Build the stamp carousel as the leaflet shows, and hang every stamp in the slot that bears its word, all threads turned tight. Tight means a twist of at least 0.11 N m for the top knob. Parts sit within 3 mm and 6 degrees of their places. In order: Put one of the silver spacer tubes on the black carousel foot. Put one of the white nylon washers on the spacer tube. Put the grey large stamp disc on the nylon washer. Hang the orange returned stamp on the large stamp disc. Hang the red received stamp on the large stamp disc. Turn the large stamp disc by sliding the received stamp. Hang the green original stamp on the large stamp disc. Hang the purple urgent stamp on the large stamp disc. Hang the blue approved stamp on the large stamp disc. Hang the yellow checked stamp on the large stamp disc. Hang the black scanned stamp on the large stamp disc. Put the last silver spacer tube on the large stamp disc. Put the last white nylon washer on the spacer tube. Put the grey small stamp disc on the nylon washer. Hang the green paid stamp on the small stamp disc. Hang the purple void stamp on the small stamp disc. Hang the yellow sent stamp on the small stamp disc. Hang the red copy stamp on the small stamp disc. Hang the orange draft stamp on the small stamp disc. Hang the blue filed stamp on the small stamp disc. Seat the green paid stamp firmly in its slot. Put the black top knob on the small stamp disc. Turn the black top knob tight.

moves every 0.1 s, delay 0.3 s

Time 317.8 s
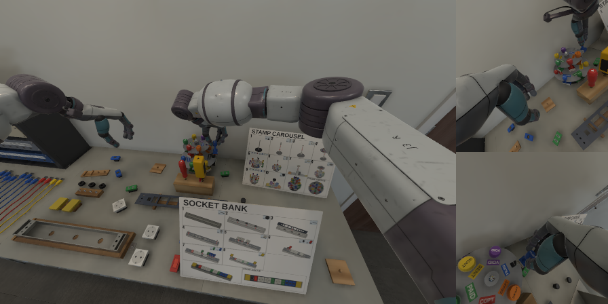C542 R483614404500600499589500545015t521538653i535574655m509573654e558539339 L393592374500600500469500405036t521470653i534414655m509414655e335540247 E500542

hold
hold
hold
R497500500502504499500
R493499500503507499500
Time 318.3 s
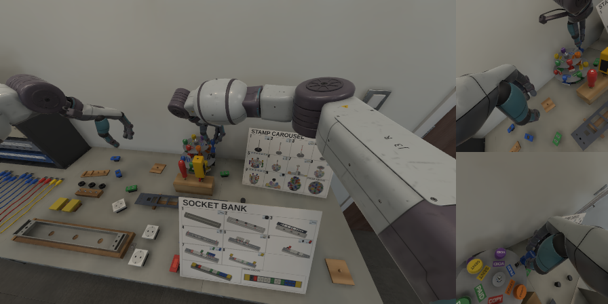C542 R482614405500600500589500545015t521538653i535574655m509573654e557539339 L393592374500600500469500405036t521470653i534414655m509414655e335540247 E500542

R489499500503507499500
R487499501502505499500
R485500501
R485502501
R489505501501500500500
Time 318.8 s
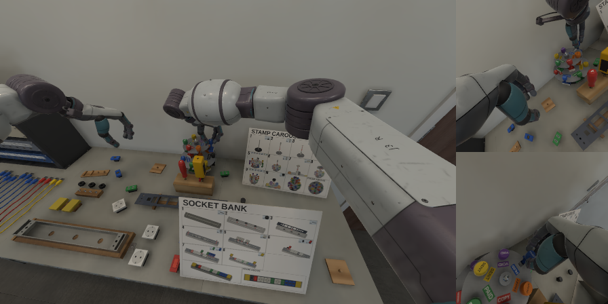C542 R478613405501600504593497536015t521538653i535574655m509573654e550540339 L393592374500600500469500405036t521470653i534414655m509414655e335540247 E500542

R494508501
hold
R500502500
hold
hold
